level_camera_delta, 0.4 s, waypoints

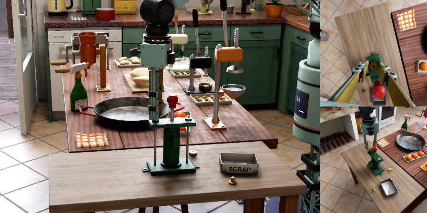R -7 580 1721, 0 100 0, 21 0 98, 42. Camera 1562, 0 31 95, 100 -1 0

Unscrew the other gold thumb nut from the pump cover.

R500500500500538500470
